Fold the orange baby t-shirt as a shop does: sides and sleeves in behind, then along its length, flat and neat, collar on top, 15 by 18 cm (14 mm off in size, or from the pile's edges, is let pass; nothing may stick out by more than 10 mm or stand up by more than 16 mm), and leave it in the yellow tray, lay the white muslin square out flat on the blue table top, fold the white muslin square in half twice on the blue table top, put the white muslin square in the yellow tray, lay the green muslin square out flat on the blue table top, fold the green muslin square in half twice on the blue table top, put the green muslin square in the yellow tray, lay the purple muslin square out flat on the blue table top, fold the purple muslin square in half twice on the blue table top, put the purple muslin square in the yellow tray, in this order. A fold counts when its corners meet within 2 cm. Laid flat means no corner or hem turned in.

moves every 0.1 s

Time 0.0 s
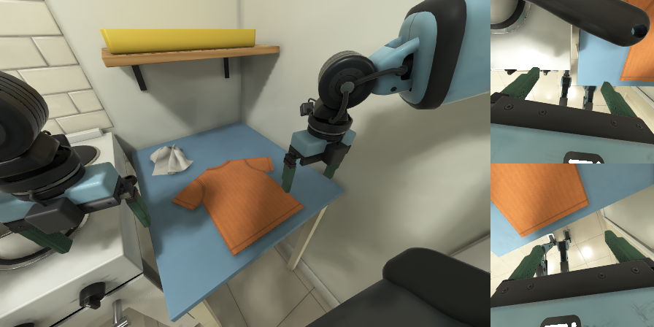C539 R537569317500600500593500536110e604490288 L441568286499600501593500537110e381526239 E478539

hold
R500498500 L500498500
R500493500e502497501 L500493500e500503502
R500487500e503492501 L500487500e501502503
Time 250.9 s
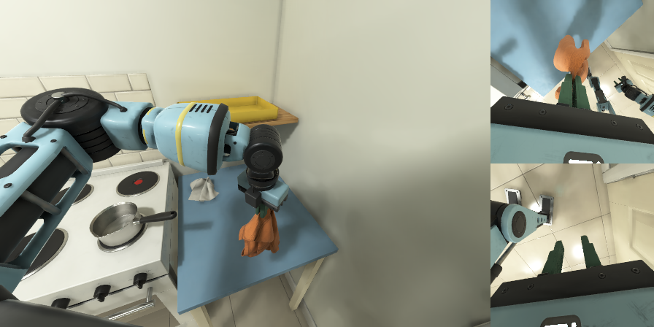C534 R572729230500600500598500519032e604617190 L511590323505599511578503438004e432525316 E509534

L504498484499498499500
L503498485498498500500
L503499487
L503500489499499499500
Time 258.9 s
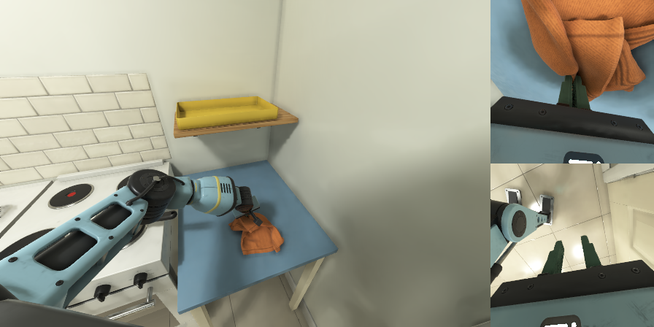C534 R572729231500600500598500519032e580620176 L503657378510590542409526466003e445568317 E509534

R500500500
hold
hold
R499500501 L500500501500500500510
R499500503 L501500501500500500511
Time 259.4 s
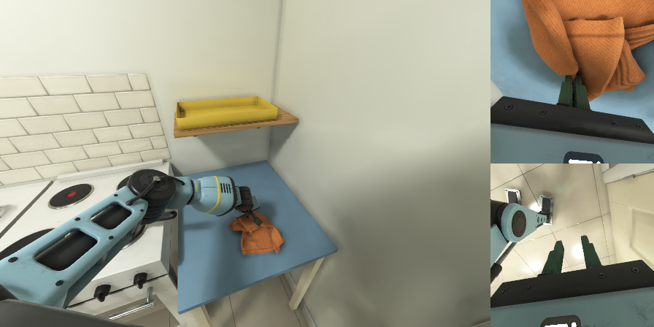C534 R572729231500600500598500519032e579620176 L503657378510590542409525466003e445568317 E509534

R499499505
R498497506 L502500500500500500509
R497496508 L502499500
R497495510 L501499500500500500507
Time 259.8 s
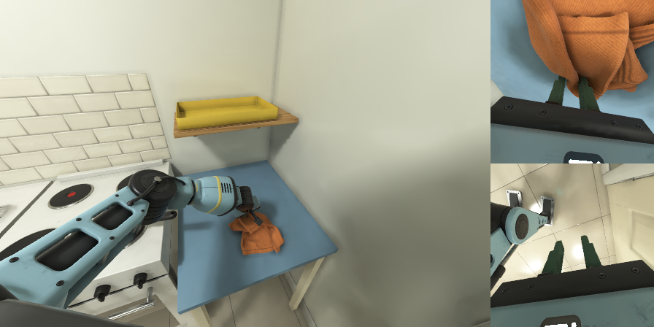C534 R571728233500600500598500519032e579621177 L504657379509590542409525466023e445568317 E509534

R496493512 L501498500
R495491514 L501498500500500500504
R493487519 L501494500
R492482525500500500503 L500489498500500500503
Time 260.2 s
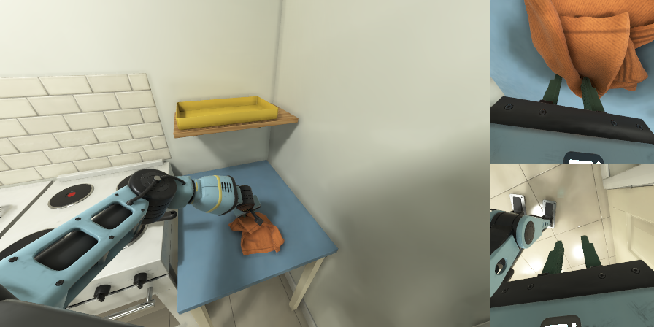C534 R569725239500600500598500519032e578622179 L504656379509590543409525466034e445567317 E509534

R490475530 L500483497
R488470533 L499479495500500500503
R487467535 L500476495
R488467535 L499476493
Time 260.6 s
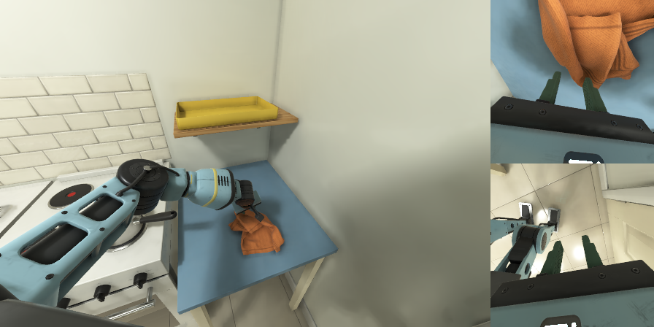C534 R564712253500600500598500519035e577625184 L504647377510590543409526467040e441561319 E509534

R488469533501500501500 L498478491499499500500
R488471530502501501503 L497479490498498499503
R489473528504501501500 L494481487496496498500e488483501
R490473528506501502503 L491482484495495498500
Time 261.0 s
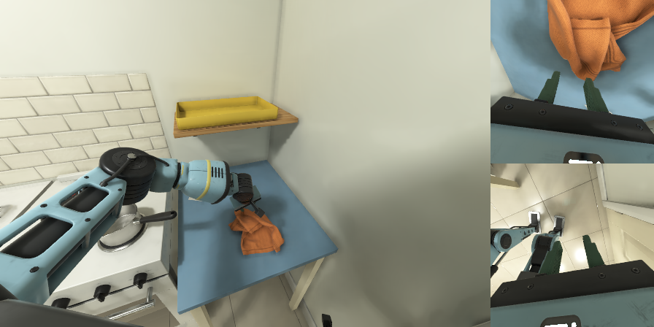C534 R560700265499600503598500518038e574628190 L503639373510590541410526464043e436553319 E509534

R490475526507501503500 L490483483495494498500
R491476524508501503500e493503505 L489485482494493498500
R491478522509501503500 L488485481493492498500
R492479520509501503500 L488486481493492497500
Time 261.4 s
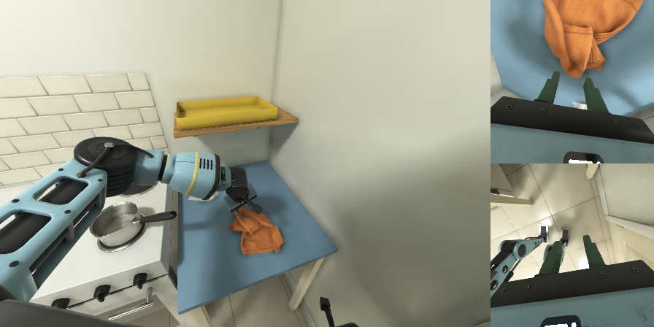C534 R555688277495599515599502517039e572629192 L498631364509594534416525452043e429548319 E509534

R493481518508501503500 L489487483494493497500
R494483515507501503500 L490490484494493498500
R495486513507501503500 L491491486495494498500
R496489511506501502500 L493493488496495498500
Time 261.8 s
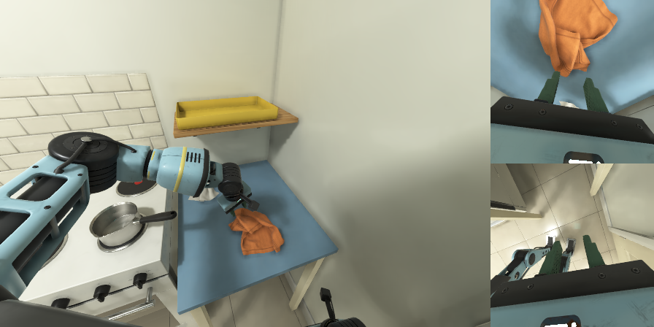C534 R553680283491596526599505516039e571629193 L494626357510596527423524442043e422545318 E509534

R497494506 L496496493
hold
hold
hold
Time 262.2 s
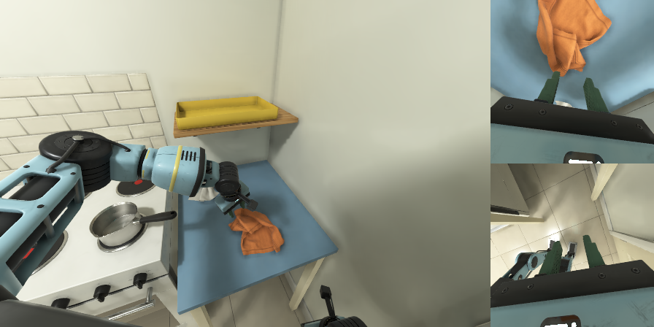C534 R552679285490595529599505516039e571629193 L493625355510596526424524439043e420544317 E509534

hold
R501491504501500500503
R501482509
R501474513
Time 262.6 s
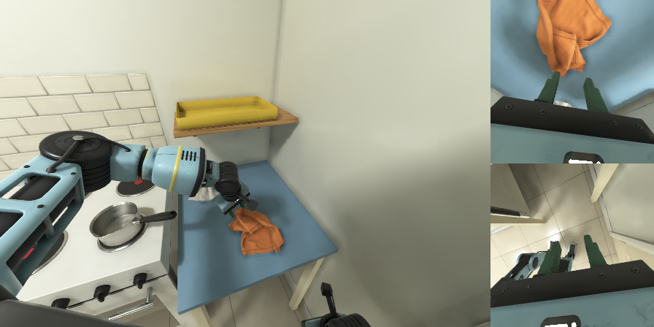C534 R552675287490595530599505516042e571630195 L493625355510596526424524440043e420544318 E509534

R501470516
R502466520
R503463524
R503461527
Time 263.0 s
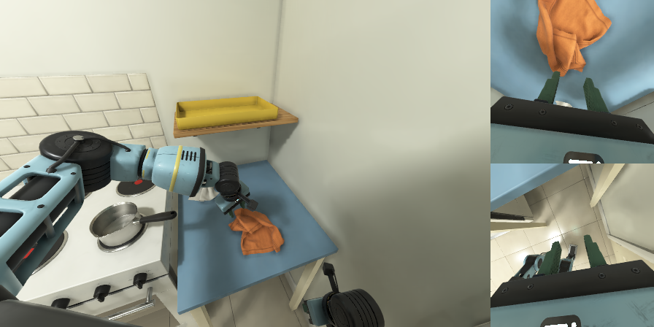C534 R553661295491595530599505516042e571632206 L493625355510596526424524440043e420544318 E509534

R504460529
R504461532501498499500
R504462534504496497500
R505465534507494495500
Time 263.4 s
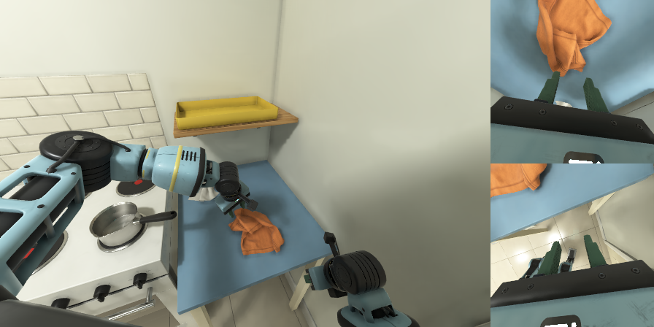C534 R554646306491595531598504518042e571632225 L493625355510596526424524440043e420544317 E509534

R506467534509492494503
R506471533510491493500
R505475531510491493500
R504480526509492494500
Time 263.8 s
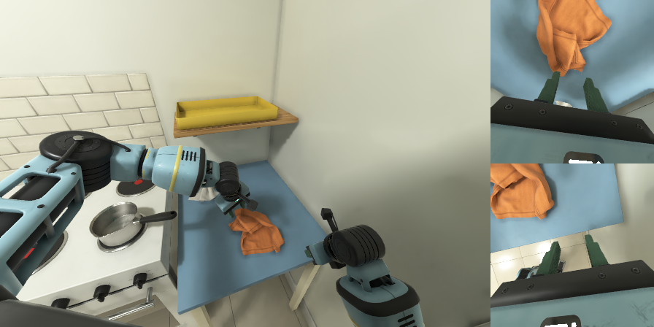C534 R557631322496590544595490530045e576629239 L493625355510596526424524440043e420544317 E509534

R503484520507493495500
R501491511505496497500
hold
R500500500
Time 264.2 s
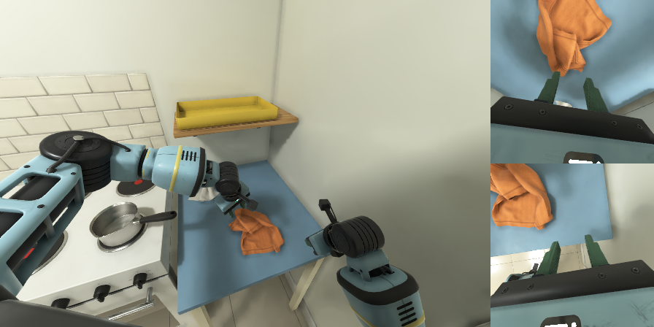C534 R558627327497587550592483535045e579628243 L493625355510596526424524440043e420544317 E509534

hold
B501500501
B506497510
B515493527
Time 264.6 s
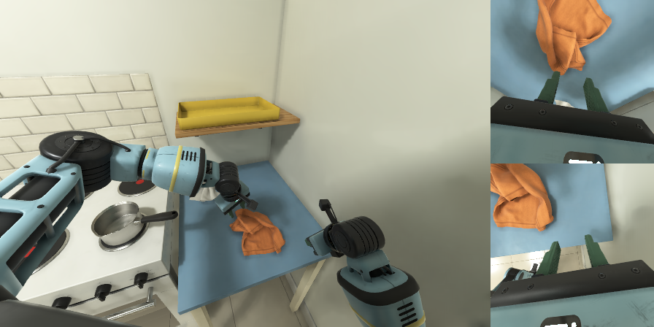C534 R558627328497586550592482535045e579628242 L493625356510596526424524440043e421544318 E509534

B525489545
B533487556
L501502503499500500500 B536486560
L499501501 B533486557
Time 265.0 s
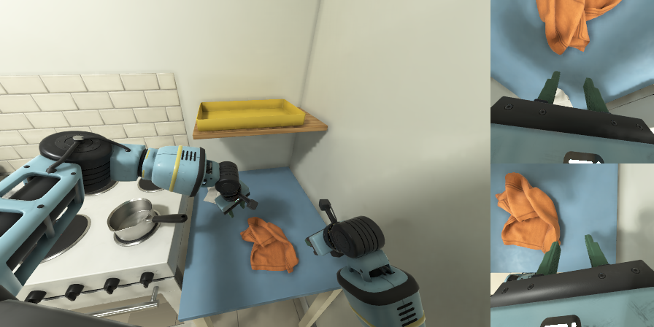C534 R558627327497587550592483535045e578628242 L492625355510596525424524440043e420544317 E509534

B526489546
B517493529
B506498511
hold
